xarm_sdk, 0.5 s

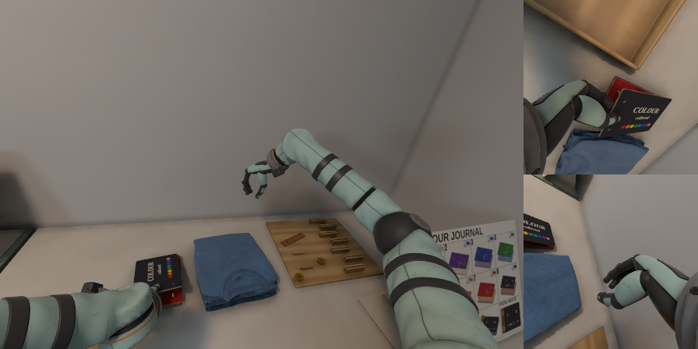R 627 -448 211, 0 0 -100, 96 29 0, 19, tips 13 24 104, 18 55 106, 3 54 105. L 577 -158 53, 78 -56 -26, 22 -14 97, 0, tips 12 -33 104, 17 -44 105, 6 -43 105. Base. Head -40 15. Camera 195 -63 547, 66 -62 -43, -63 -77 15
right.set_servo_cartesian([626.7, -448.5, 211.4, 180.0, -0.1, 106.7])
right.set_gripper_position(197)
right.move_thumb(12.9, 23.5, 104.0)
right.move_index(18.3, 55.1, 105.5)
right.move_middle(3.1, 54.4, 105.2)
left.set_servo_cartesian([577.3, -158.4, 52.6, 105.2, 0.6, 54.6])
left.set_gripper_position(0)
left.move_thumb(11.8, -33.1, 104.1)
left.move_index(17.1, -44.2, 104.5)
left.move_middle(6.2, -42.8, 104.5)
base.move(0.0, 0.0, 0.0)
head.move(-40.1, 15.0)

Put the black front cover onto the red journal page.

right.set_servo_cartesian([626.7, -448.3, 211.1, 180.0, 0.0, 106.7])
right.set_gripper_position(199)
right.move_thumb(13.4, 23.7, 104.4)
right.move_index(18.0, 55.3, 105.3)
left.set_servo_cartesian([574.7, -155.7, 37.3, 111.8, -0.5, 51.0])
left.move_thumb(10.8, -49.2, 97.2)
left.move_index(16.7, -37.4, 101.7)
left.move_middle(4.0, -34.4, 99.8)
base.move(0.0, -0.2, 0.0)
head.move(-40.0, 15.0)
